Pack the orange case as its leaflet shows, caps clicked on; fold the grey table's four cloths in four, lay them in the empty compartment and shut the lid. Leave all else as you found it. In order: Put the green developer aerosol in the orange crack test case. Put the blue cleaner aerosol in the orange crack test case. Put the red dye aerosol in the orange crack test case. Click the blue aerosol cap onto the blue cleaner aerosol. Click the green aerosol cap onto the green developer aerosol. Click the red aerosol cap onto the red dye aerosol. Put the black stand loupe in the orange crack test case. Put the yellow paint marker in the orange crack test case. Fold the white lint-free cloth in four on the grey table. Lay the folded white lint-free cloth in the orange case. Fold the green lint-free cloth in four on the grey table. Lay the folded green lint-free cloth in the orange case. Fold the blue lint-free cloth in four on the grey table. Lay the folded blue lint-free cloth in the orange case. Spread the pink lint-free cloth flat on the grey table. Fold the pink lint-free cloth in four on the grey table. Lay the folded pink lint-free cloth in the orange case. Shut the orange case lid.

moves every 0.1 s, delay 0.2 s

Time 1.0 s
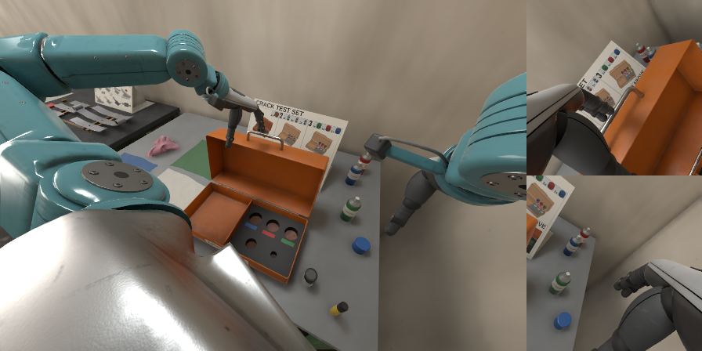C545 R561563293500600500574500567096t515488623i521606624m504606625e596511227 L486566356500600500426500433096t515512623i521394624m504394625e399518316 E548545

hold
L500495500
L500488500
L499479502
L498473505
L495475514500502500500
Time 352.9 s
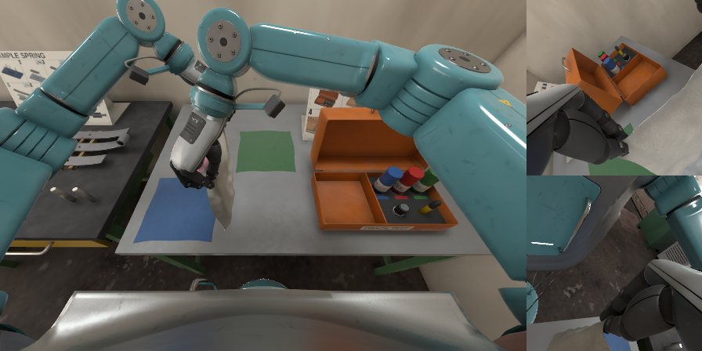C554 R472570297500600500433500426000t511541624i519548625m504551626e555531307 L472570344500600500400500500000t514458625i521450625m505453625e405548298 E500554

hold
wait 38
R500503501 L500503502
R499507501 L499507503
R498512503 L498512505
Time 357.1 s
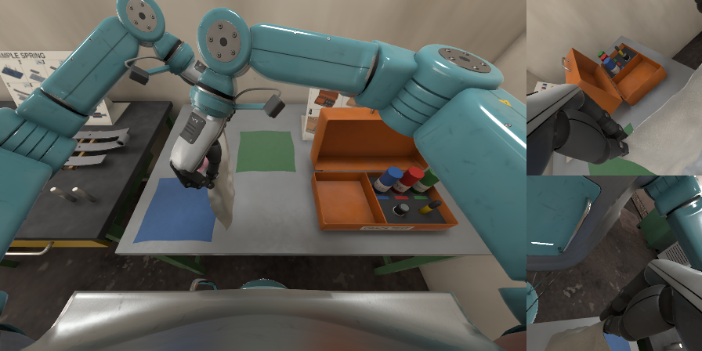C554 R472570297500600500433500426000t511541624i519548625m504551626e555531307 L472570344500600500400500500000t514458625i521450625m505453625e405548298 E500554

R498515504 L498514506
R498517504e499506500 L498516506
R499518504 L499518506
R502518503 L501518506
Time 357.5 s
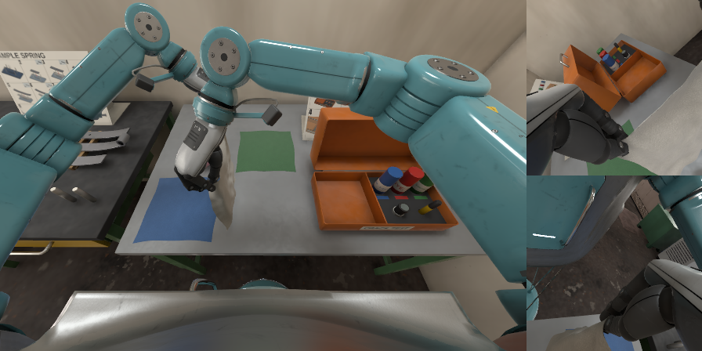C554 R471575298500600500433500426000t511541624i519548625m504551626e555533307 L471575346500600500400500500000t514458625i521450625m505453625e406550298 E500554

R504518502 L504518506
R508517502500500502500 L507517504500499502500
R510516501500500503500 L510516503
R513515501 L512515502500500503500
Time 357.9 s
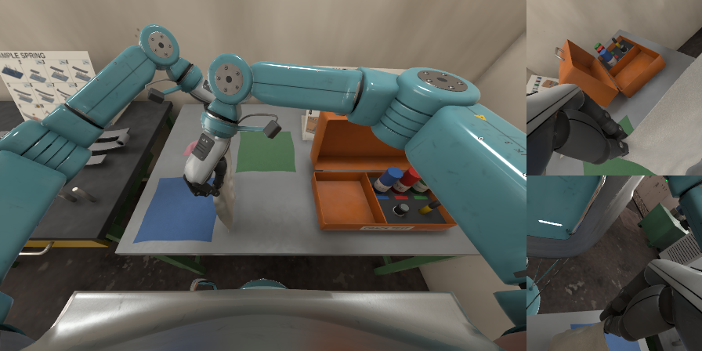C554 R472583299499600500433500426000t511541624i519548625m504551626e555537307 L472583349500600500400500500000t514458625i521450625m505453625e407553298 E500554

R514514500500500502500 L513515501
R514513500500500503500 L514513500501500502500
R515513500e518506498 L515513500501500503500
R515512500500500502500 L516512500
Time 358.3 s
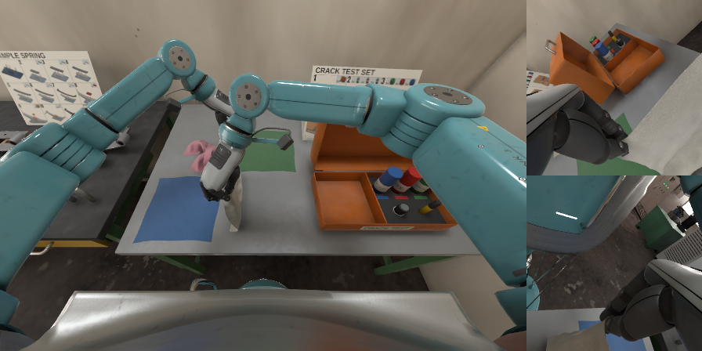C554 R478589300496600500433497426000t511541624i519548625m504551626e562542307 L477589349496600499400496500000t514458625i521450625m505453625e411555299 E500554

R516511500 L515511500500500502500
R516511500500500501500 L516511500
R516510500500500501500 L517510500500500501500
R517510499500500501500 L517510500500500501500
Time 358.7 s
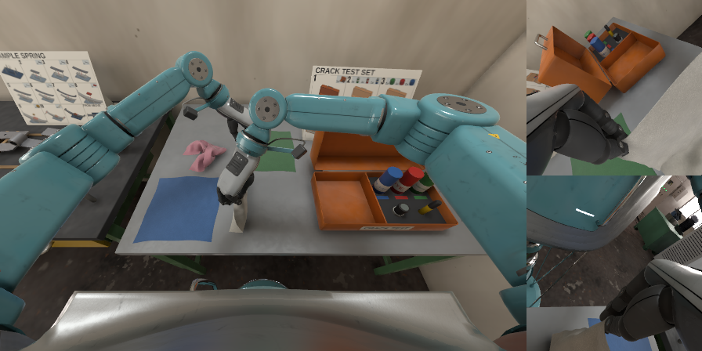C554 R484594300493600500433495426000t511541624i519548625m504551626e569545306 L483594349493600500400493500000t514458625i521450625m505453625e416557300 E500554

R517509499500500501500 L517510500e512499504
R517509500500500501500 L517509500501500501500e512499504
R517509500 L517508500501500501500
R517509500500500501500 L517509500500500501500
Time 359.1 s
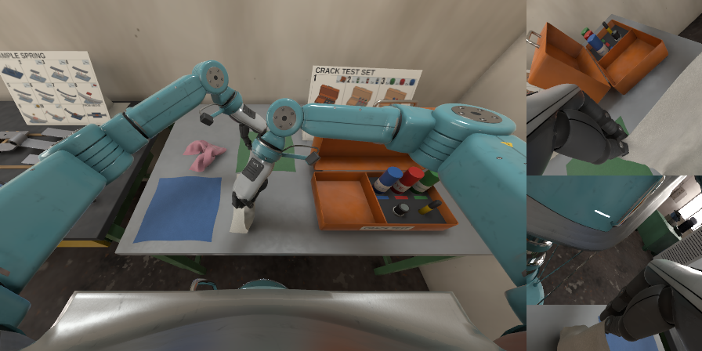C554 R491598300491600500433494426000t511541624i519548625m504551626e577548304 L491598349492600499400492500000t514458625i521450625m505453625e422557302 E500554

R517509500 L517510500500500501500
R517509500500500501500e516502494 L517509500
R517509500 L517509500500500501500
R517509500500500501500 L517509500500500501500
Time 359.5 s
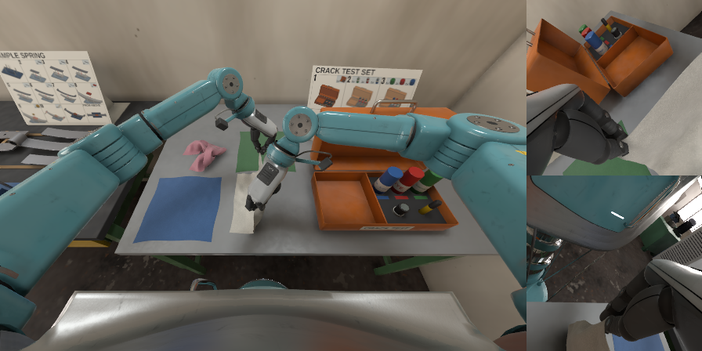C554 R498602300490599500433493426000t511541624i519548625m504551626e584551301 L498602349490600500400490500000t514458625i521450625m505453625e428558303 E500554

R517509499 L518509500501500501500
R517509500500500501500 L517509500501500501500
R517509500 L517509500500500501500
R517509500500500501500 L517509500500500501500
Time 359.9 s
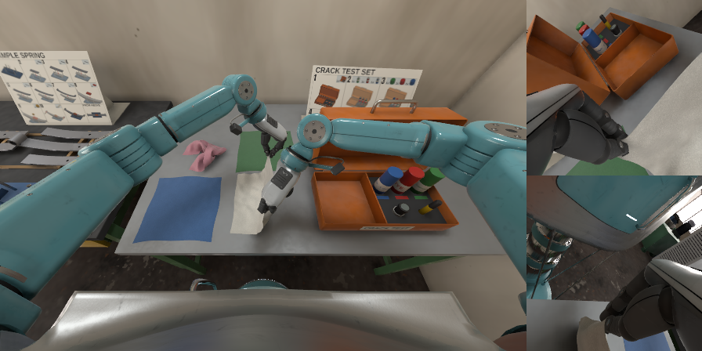C554 R505606300488599500434493426000t511541624i519548625m504551626e590552298 L505606349489599500401489500000t514458625i521450625m505453625e435559303 E500554

R517509500 L517509500
R516509500500500501500 L516508500500500501500
R515508500 L515508500e517495500
R512506500 L512506500501500501500e513494501
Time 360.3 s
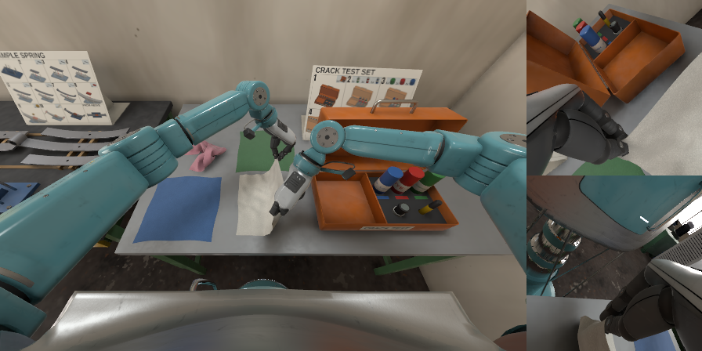C554 R513610300487599500434491426000t511541624i519548625m504551626e596554295 L512610349487599500401487500000t514458625i521450625m505453625e443559303 E500554

R509505500 L509504500e509495500
Le505497501
L501501500500500500500
R500500500
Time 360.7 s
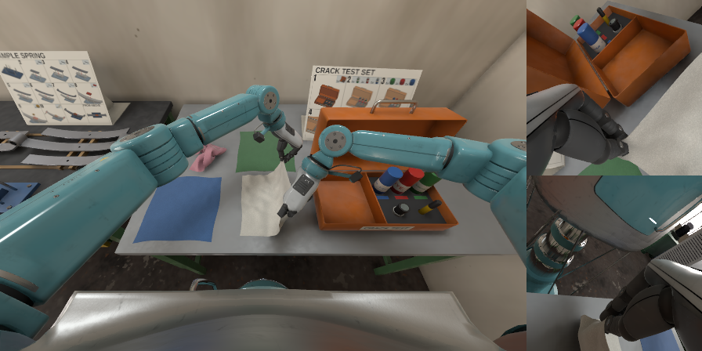C554 R517612300486599500434491426000t511541624i519548625m504551626e600555292 L517612349486599500401486500000t514458625i521450625m505453625e449557303 E500554

hold
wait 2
R500500500500500501500
hold
hold
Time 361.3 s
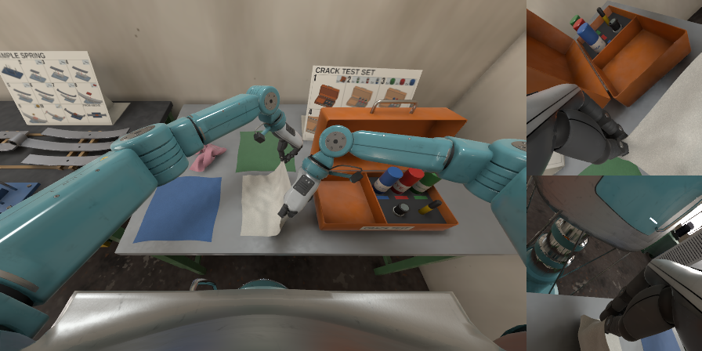C554 R517612300486599500434491426000t511541624i519548625m504551626e600555292 L517612349486599500401486500000t514458625i521450625m505453625e449557303 E500554

hold
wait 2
R497501500500500498500 L497501500500500499500
R494502499500500497500 L493502500500500497500
R490502499500500495500 L489503500500500495500
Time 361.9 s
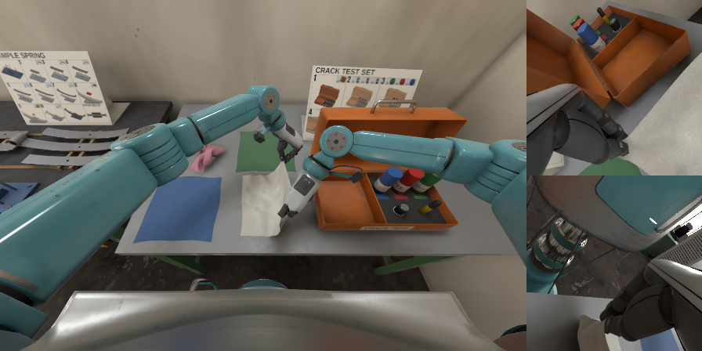C554 R517612300486599500434491426000t511541624i519548625m504551626e601555291 L517612349486599500401486500000t514458625i521450625m505453625e449557303 E500554

R488503498500500494500 L487504499500500493500
R486504498500500492500e480494513 L485504499500500492500
R485505498500500492500 L483505499500500492500
R484505499500500492500 L483505499500500492500
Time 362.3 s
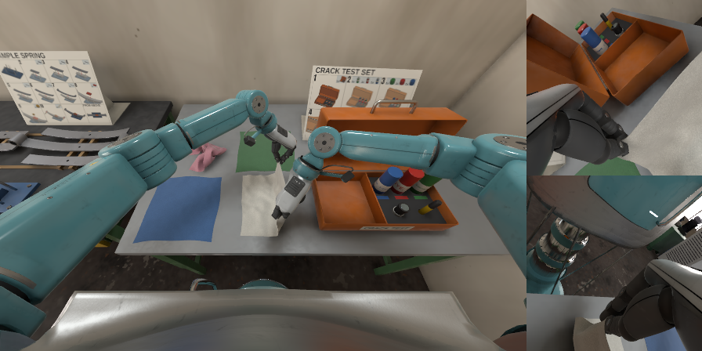C554 R513614299494600500433496426000t511541624i519548625m504551626e596555295 L513614349494600500400494500000t514458625i521450625m505453625e442560302 E500554

R485506498500500492500 L483506499500500492500
R485506499500500493500 L484506500500500493500
R485506499500501493500 L484507500500500493500
R486507499500500493500 L485508500500500493500
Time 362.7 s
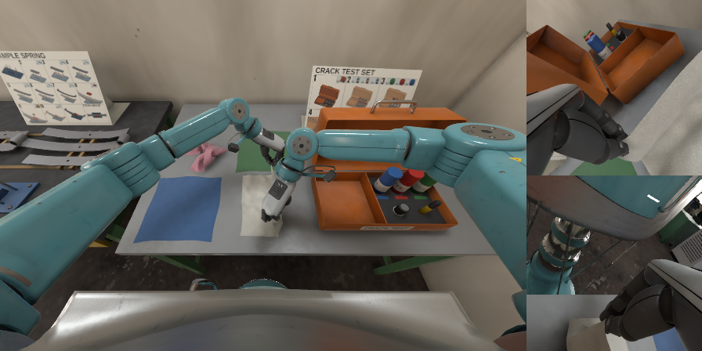C554 R507616299506600500434504425000t511541624i519548625m504551626e586554300 L506616349506600500400506500000t514459625i521451625m505453625e432566300 E500554

R486508499501500494500 L485508500500500493500
R486509499500500494500 L485509500500500494500
R487509499500500494500 L485509500500500494500
R487509499500500494500 L485509500500500494500
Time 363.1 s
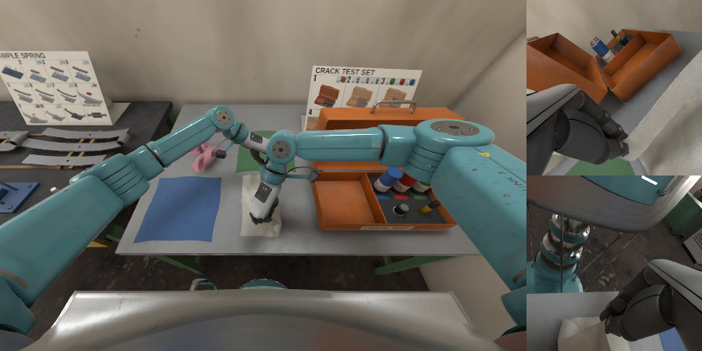C554 R501619298515599500434510426000t511541624i519548625m504552626e576554303 L500619348516599500401516500000t514459625i521451625m505453625e425571297 E500554

R487510499500500494500 L486510501500501494500
R487510499500500494500 L486511501500501494500
R488510500500500494500e477500502 L487510500499500494500
R488511500501500495500 L487510500500499495500
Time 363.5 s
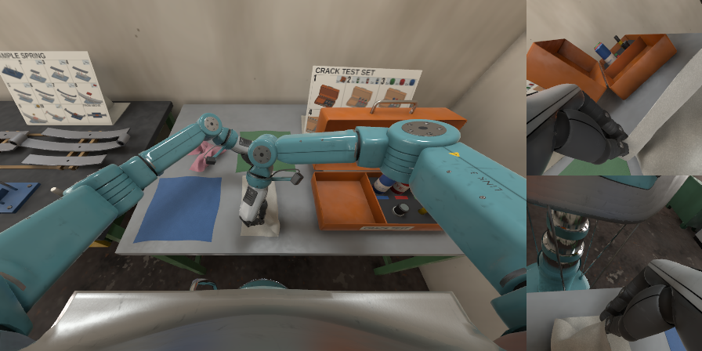C554 R496623298525597500435516425000t511541624i519548625m504552626e566555304 L494623348524597500403524500000t514459625i521451625m505453625e421575293 E500554

R488511500501500496500 L487511500500500496500
R489511499500501496500 L488511501500500496500
R490512499500501496500 L488512500500500496500
R490512499500500496500 L488512500500500496500
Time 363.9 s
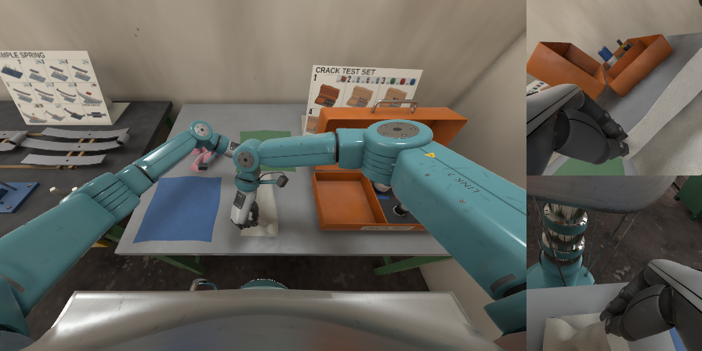C554 R491627298532595500437521426000t511541624i519548625m504552626e556556304 L489627348531595500405531500000t514459625i521451625m505453625e419578290 E500554

R490512499500500497500e483514493 L488512500500500496500
R490511500500500497500e484516491 L490512501500500496500
R491511499500500497500e484514492 L491511500500500496500
R493509499500500497500e487510493 L493509500500500497500
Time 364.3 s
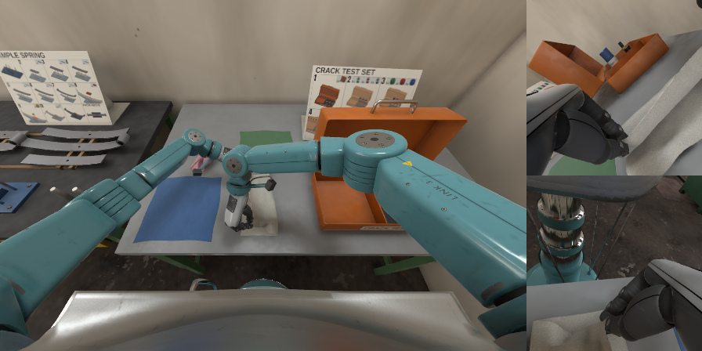C554 R487632298537593500438525426000t511541624i519548625m504552626e548560302 L484633348537593500407537500000t514459625i521451625m505454625e418581288 E500554

R495507499e491508495 L494506500500500498500
Re496505497 L497502501
L499501501
hold
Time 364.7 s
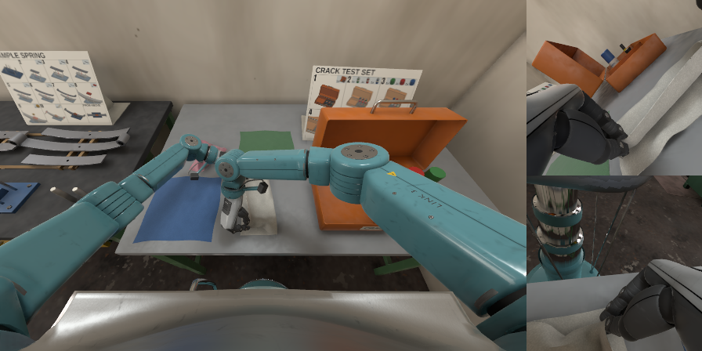C554 R485636298540591500439527426000t511541624i519548625m504552626e542565299 L481636348541591500409541500000t514459625i521451625m505454625e419582287 E500554

R500500500500500500500
hold
R500500499
hold
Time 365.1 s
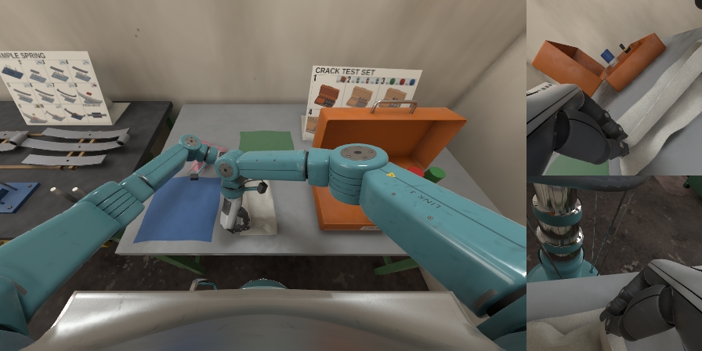C554 R485636298541591500439527426000t511541624i519548625m504552626e542565299 L481636348541591500409541500000t514459625i521451625m505454625e420582287 E500554

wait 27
R499500499t506519493i500489495m500494496 L499499500t503482492i498512494m499504497
R498500499t505506497i501501499m500502498e500505498 Lt502495497i500498500m499494500
Rt504491500i502515502m500513500e500507497 L498499501t501510500i501487501m499484501
R499499500t505485500i502518501m501513499 L498498501t502515500i502483501m500480501
R499499501t505484501i501519500m500513500e499504498 Lt500516500i501484499m500484500
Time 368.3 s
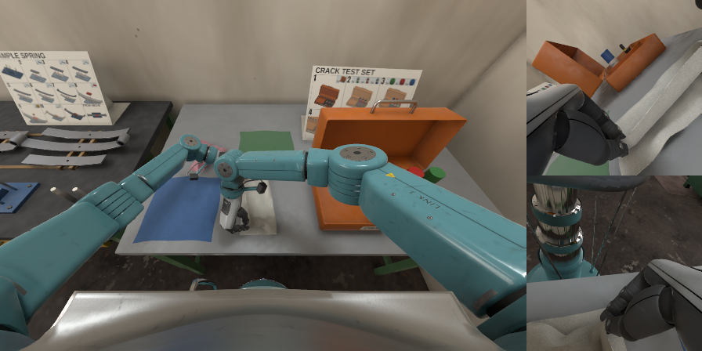C554 R484636298540591500439527426000t511541624i519549625m504553626e542566299 L481636348541591500409541500000t513459624i518449625m504453625e419582287 E500554

R498499500t501491500i501509499m500506499e499506497 L499499500t500509500i500492499
Rt500497500i500503500m500502500e499506497 L498499500t500503500
R498499500i500499500 L498499500i500501500
R498499500
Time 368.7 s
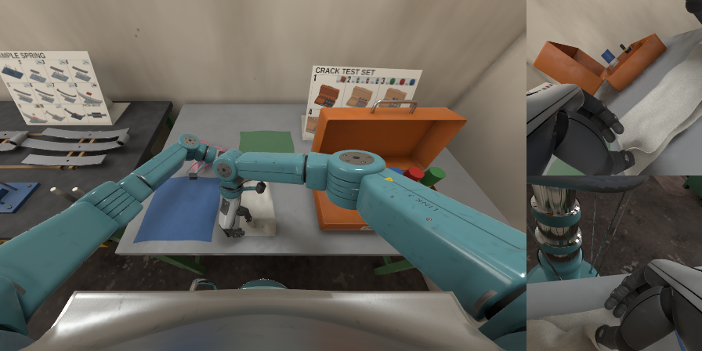C554 R484635298540591500439527426027t516526624i521568625m504567625e541568297 L480635348541591500409541500026t515474624i521432625m504433625e419582287 E500554

L499500500
L499499500
L499499500
R499500500
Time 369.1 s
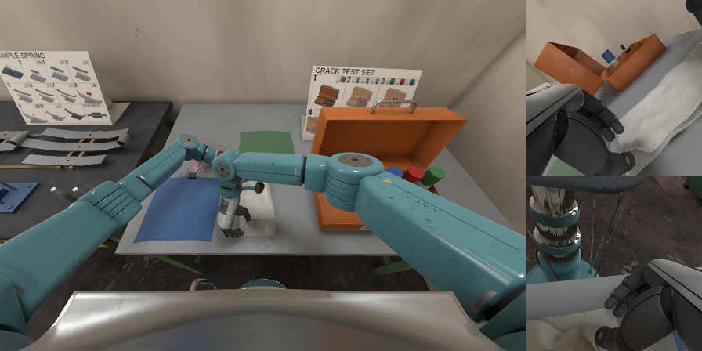C554 R483635298540591500439527426027t515526624i521567625m504567625e541568297 L480635348541591500409541500027t515474624i521433625m504432625e419582287 E500554

Lm500501500
R500500500
hold
R499498500 L499499500
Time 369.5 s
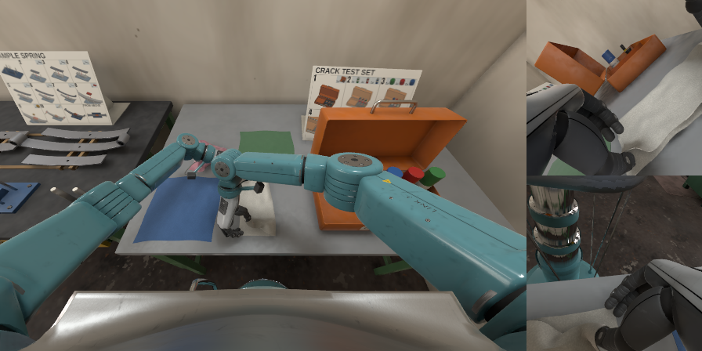C554 R483635298540591500439527426027t515526624i521567625m504567625e541568297 L479635348541591500409541500026t515474624i521433625m504433625e418582287 E500554

R497495499 L497497500
R496490498 L495495500
R495485497 L493493500
R498484498501502502500 L491491499
R502485498502507505500 L490489498
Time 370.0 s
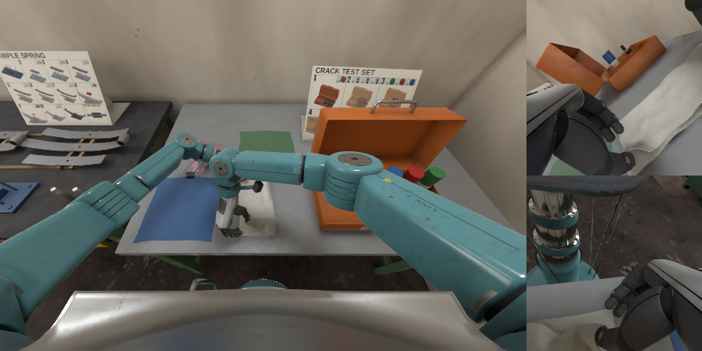C554 R482633298540591500439527426027t515526624i521567625m504567625e540568297 L478634348541591500409541500026t515474624i521433625m504433625e417581287 E500554

R508488497502511507500 L492489497499498503500
R512489497502512508500 L494489496499496506500e478494495
R513489497502512509500 L495489494499494508500
R513489497502512509500 L495488494499493508500
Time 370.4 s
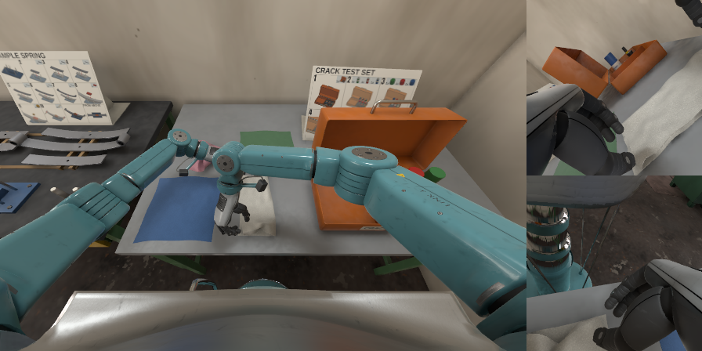C554 R482627297535594499431525432027t515526624i521567625m504567625e548566299 L475630348539592500408539499026t515474624i521433625m504433625e412580285 E500554

R513489496502512509500 L496488493499494507500
R514490496502512509500 L496489493499494507500
R514490497502513509500 L496489493499494508500
R513490497502513509500 L495489493499493508500
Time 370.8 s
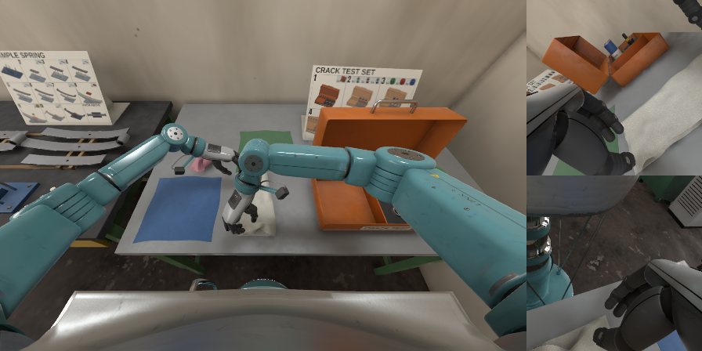C554 R487622295522598497417517446026t515526624i521567625m504567625e565567300 L472625345528596502405528490026t515474624i521433625m504433625e403577283 E500554

R513490496502512508500 L495489493498494508500
R512490496502511508500 L496490494498494508500
R510492497502509507500 L497491495499495506500
R508494498501507505500 L498493496500496505500
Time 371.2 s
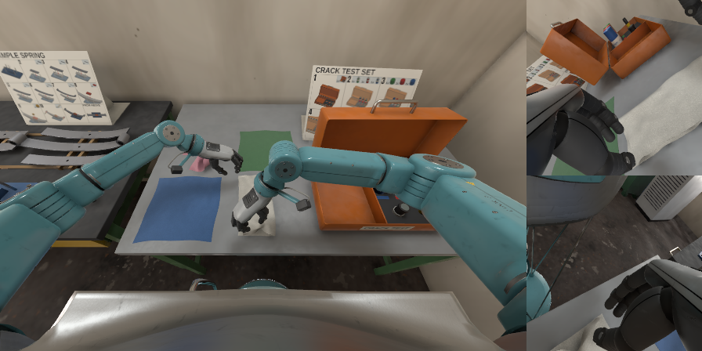C554 R493617294508600498407507463026t515526624i521567625m504567625e580569296 L470620342516599503403516480026t515474624i521433625m504433625e397573282 E500554

R505496499501505503500 L498496498500498503500
L499498499
hold
hold
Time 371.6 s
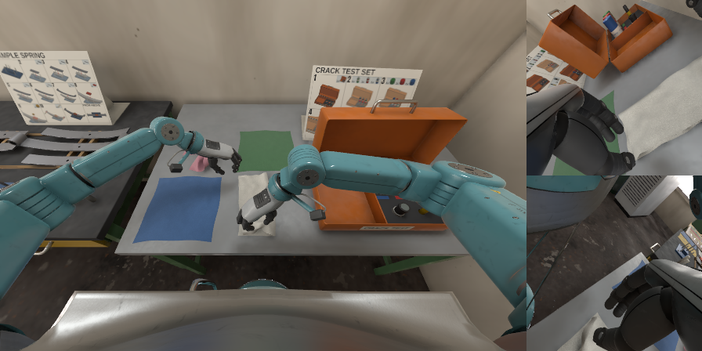C554 R496615293500600500403500474026t515526624i521567625m504567625e589569292 L468617341509600503404509474026t515474624i521433625m504433625e394570282 E500554

hold
B496500500
B484501500
B468503500
R500499496 B456504500
